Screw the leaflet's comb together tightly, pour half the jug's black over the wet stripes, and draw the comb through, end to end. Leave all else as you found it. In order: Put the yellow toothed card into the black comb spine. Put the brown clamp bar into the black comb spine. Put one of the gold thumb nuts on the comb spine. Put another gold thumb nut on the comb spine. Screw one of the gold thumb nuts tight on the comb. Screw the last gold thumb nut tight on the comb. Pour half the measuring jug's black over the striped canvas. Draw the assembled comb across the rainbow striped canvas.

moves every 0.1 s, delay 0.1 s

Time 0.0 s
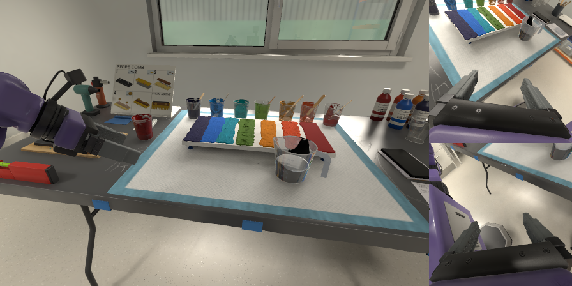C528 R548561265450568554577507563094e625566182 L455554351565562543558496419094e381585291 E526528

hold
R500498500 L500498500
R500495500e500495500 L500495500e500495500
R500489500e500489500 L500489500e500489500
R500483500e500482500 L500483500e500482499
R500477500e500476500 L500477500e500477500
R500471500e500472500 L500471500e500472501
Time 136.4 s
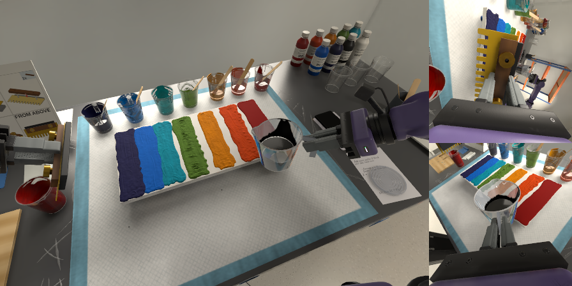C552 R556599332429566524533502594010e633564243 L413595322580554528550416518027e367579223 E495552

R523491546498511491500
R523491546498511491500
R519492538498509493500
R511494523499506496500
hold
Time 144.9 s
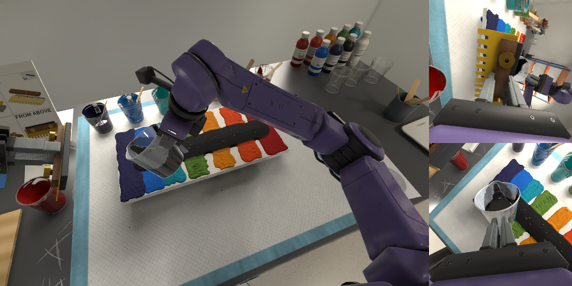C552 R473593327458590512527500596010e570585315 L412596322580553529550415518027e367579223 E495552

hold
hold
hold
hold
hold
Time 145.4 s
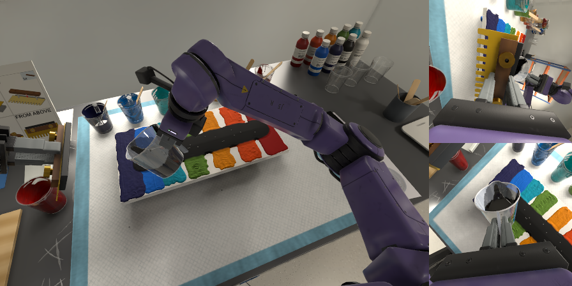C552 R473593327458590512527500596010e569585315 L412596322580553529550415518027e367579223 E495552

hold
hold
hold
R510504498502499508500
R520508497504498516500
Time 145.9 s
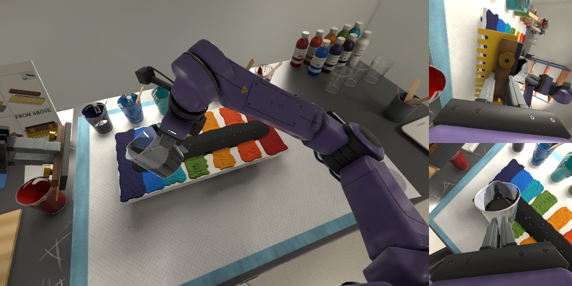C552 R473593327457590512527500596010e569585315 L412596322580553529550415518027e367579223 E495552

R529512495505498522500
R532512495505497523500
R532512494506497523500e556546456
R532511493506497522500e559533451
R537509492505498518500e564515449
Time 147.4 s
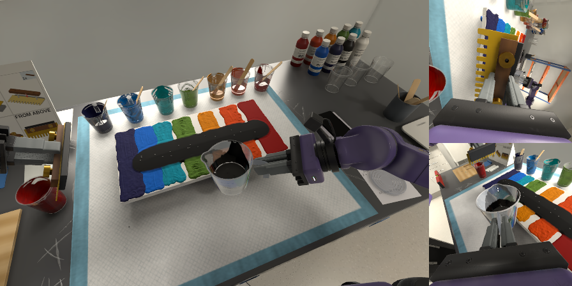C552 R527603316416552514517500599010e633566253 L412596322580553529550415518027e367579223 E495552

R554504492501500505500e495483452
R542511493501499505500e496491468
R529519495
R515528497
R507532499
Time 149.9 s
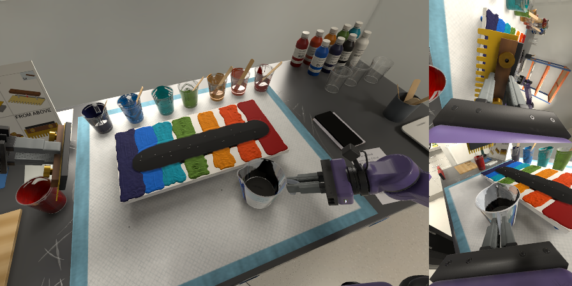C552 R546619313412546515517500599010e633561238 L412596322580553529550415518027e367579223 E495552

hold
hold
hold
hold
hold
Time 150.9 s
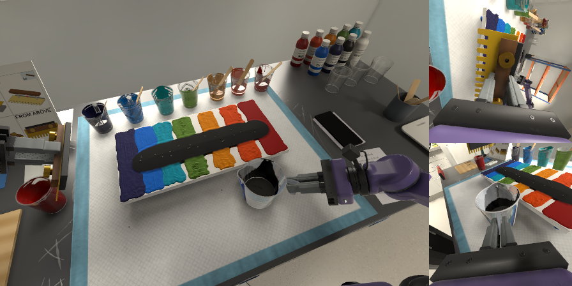C552 R546619313412546515517500599010e633561238 L412596322580553529550415518027e367579223 E495552

hold
hold
hold
hold
hold
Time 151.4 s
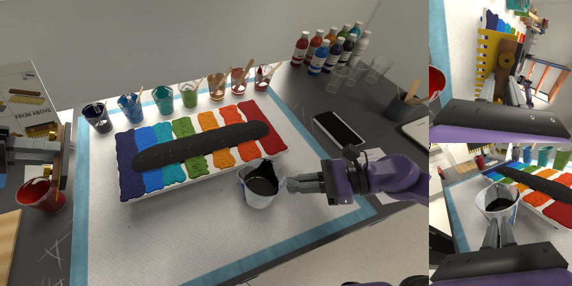C552 R546619313412546515517500599010e633561238 L412596322580553529550415518027e367579223 E495552

hold
hold
hold
hold
hold
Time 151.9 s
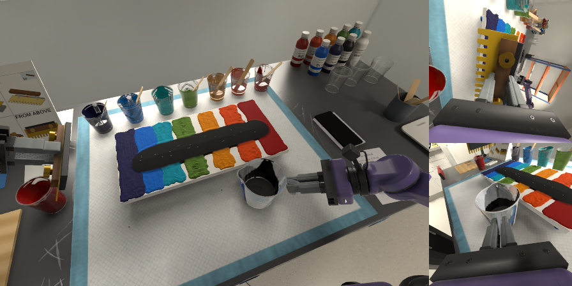C552 R546619313412546515517500599010e633561238 L412596322580553529550415518027e367579223 E495552

hold
hold
hold
hold
hold
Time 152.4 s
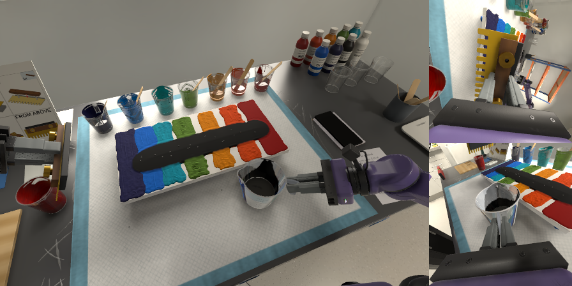C552 R546619313412546515517500599010e633561238 L412596322580553529550415518027e367579223 E495552

hold
hold
hold
hold
hold
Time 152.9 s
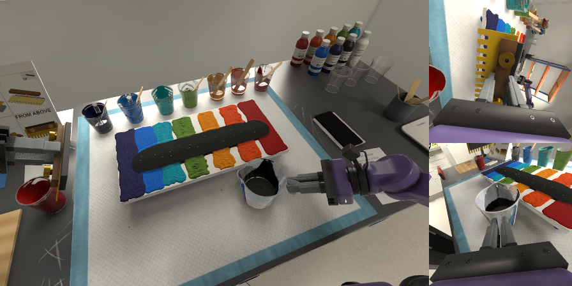C552 R546619313412546515517500599010e633561238 L412596322580553529550415518027e367579223 E495552

hold
hold
hold
hold
hold
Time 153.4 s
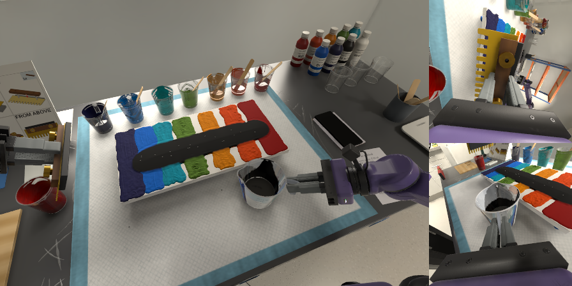C552 R546619313412546515517500599010e633561238 L412596322580553529550415518027e367579223 E495552

hold
hold
hold
R500499500500500500500
hold
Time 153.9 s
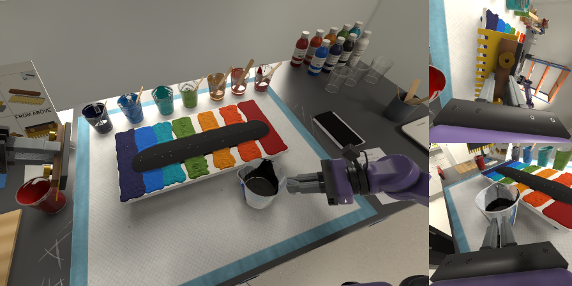C552 R546619313412546515517500599010e633561238 L412596322580553529550415518027e367579223 E495552

hold
hold
hold
hold
hold
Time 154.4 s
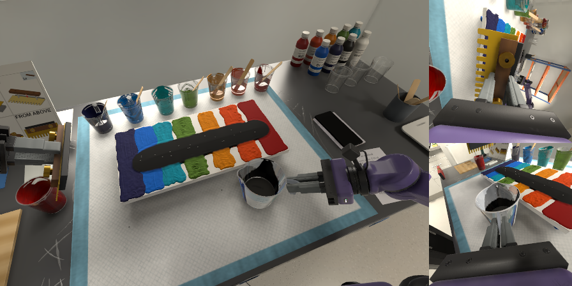C552 R546619313413546515517500599010e633561238 L412596322580553529550415518027e367579223 E495552

hold
R500499500500500500540 L517508509
R500500500500500500540 L535516518
R500500500500500500540 L549523525
R502500500500500500540 L553524528
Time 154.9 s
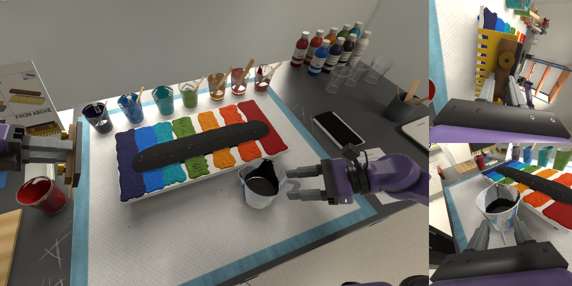C552 R546619313413546515517500599050e633561238 L419599325580553528550415518027e366578226 E495552

R510495498500500500540 L552525527
R520489497500500499515 L548526525
R526484496 L534527517
R528480496 L519526510
R528473495e493488476 L507524504
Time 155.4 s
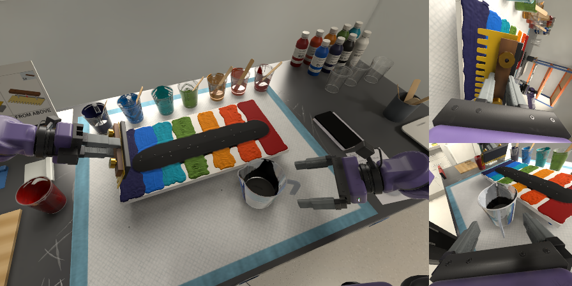C552 R553615312413547515517500599094e632559233 L438610335580553528550415518027e366569241 E495552

R527465495e492488476 L502519501
R525457496e491487477 L500514500
R522454497e492491479 L500509499
R515466498e494494487
R507481499
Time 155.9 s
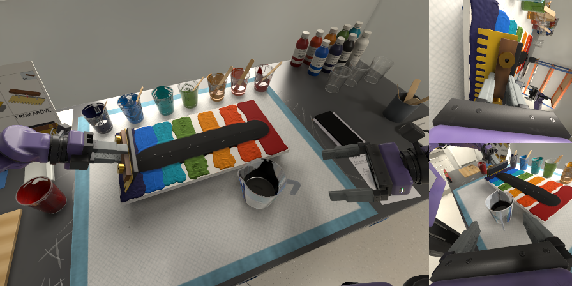C552 R564600311413547515517499599094e628554223 L439617336580553529550415518027e366569244 E495552

L500500500
hold
hold
hold
L506500502
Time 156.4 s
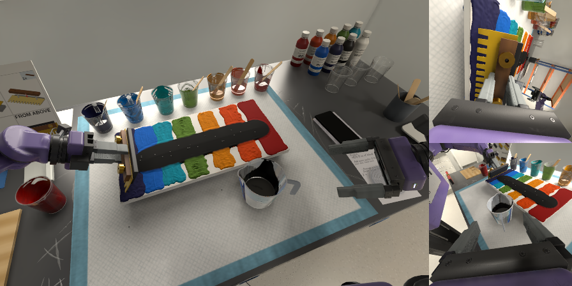C552 R565596311413547515517500599094e627553222 L439617336580553529550415518027e366569244 E495552

L513500504
L523500508
L529500510
L534500512
L535500512
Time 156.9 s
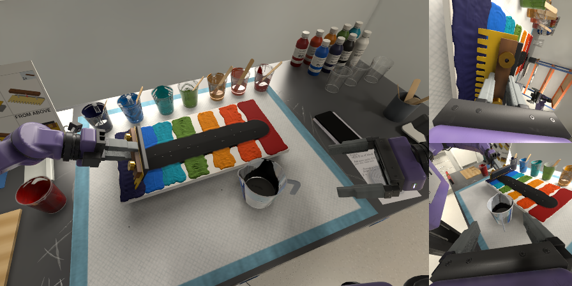C552 R564596311413547515517500599094e627553222 L447617339580553528550415518027e367567249 E495552

L536501512500500499500
L536500513
L536500513
L536500513
L536500513
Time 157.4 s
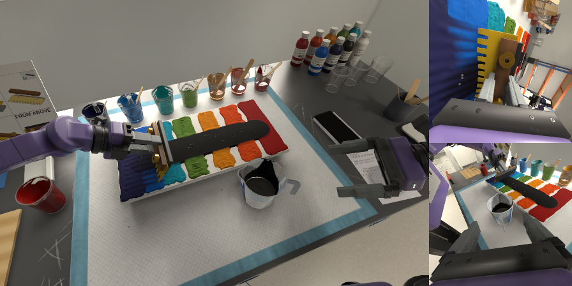C552 R564596311413547515517500599094e627553222 L462617344580553528550415518027e371563262 E495552

L536500513
L536500513
L536500513
L536500512e518503527
L536500513501500499500e519503526
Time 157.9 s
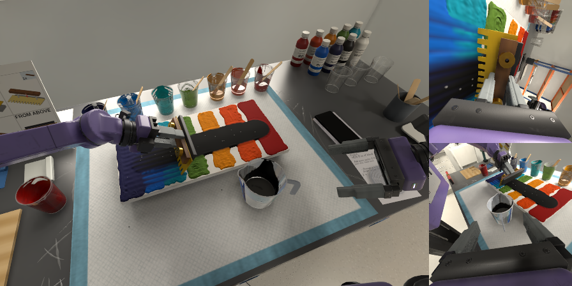C552 R564596311413547515517500599094e627553222 L477617350580553528550415518027e379560274 E495552

L536500512e521502526
L536500513
L536500513
L536500513e525502524
L535500513e524505522
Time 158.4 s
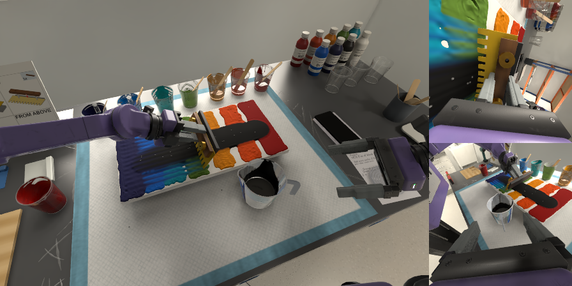C552 R564597311413547515517500599094e627553222 L493617355581552528549415517027e388561286 E495552

L536500513e527503522
L536500513e528502521
L536500513e530499520
L536500513501500499500e531500519
L535500513e530501517
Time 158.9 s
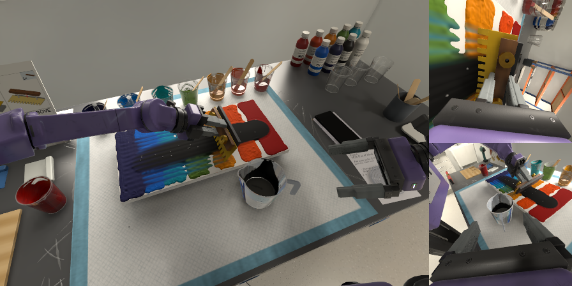C552 R564597311413547515517500599094e627553222 L508617360581552528549415517027e400561295 E495552

L535500513
L535500513
L536500513
L536500513
L536499513501499499500
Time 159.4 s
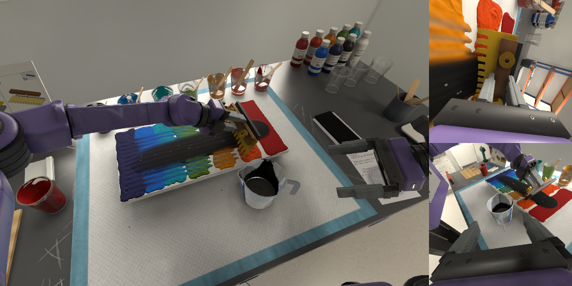C552 R564597311413547515517500599094e628553222 L523618366581551528549414517027e413562302 E495552

L536499513
L536499512
L535499513
L535499513
L535499513500500499500
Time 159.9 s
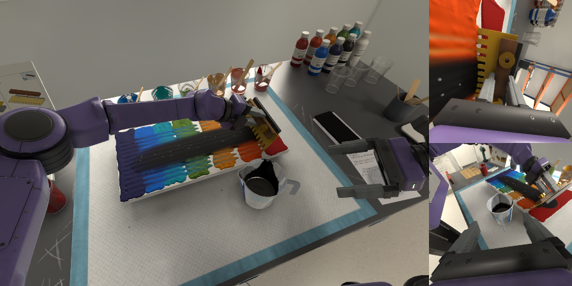C552 R564597311413547515517500599094e627553222 L538618371581551529548414517027e428565306 E495552

L532499512
L528499510
L521497508
L514493505
L506485503
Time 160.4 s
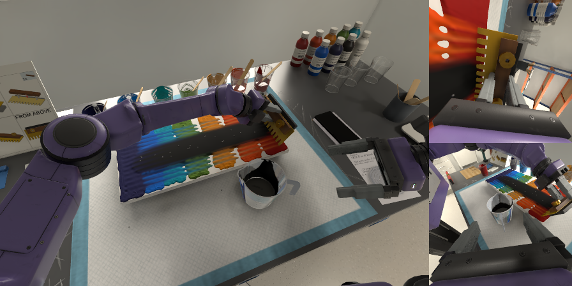C552 R564597311413547515517500599094e627553222 L550617375581551529548414517027e443570306 E495552

L499477500
L493468498
L491465497
L493473497
L496485498
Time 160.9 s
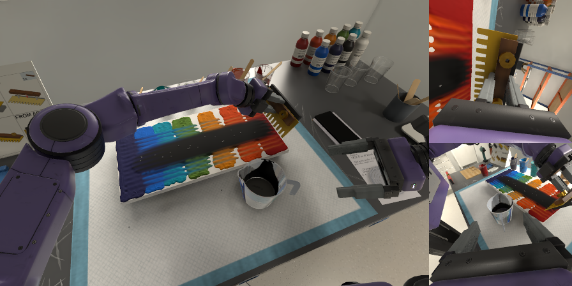C552 R564597311413547515517500599094e627553222 L550607375581550529547414517027e442564306 E495552

hold
hold
hold
L482498485498500507500
L463498470495500514500
